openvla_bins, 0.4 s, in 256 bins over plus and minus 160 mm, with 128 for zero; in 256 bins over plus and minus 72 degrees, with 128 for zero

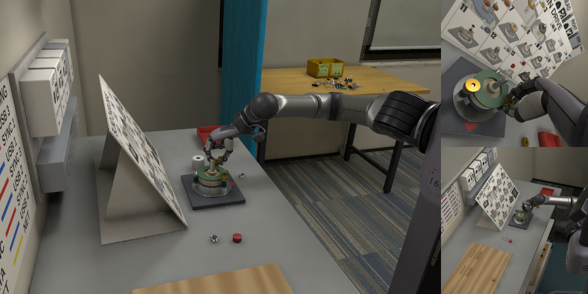R -10 37 1013, -15 88 45, -98 -19 5, 11, tips 14 28 104, 20 52 105, 4 51 105, -8 34 51. Base. Camera 546, 4 -90 -43

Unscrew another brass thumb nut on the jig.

128 128 129 130 64 97 0 128 131 127 128 126 128 128 127 128 128 128 126 128 128 128
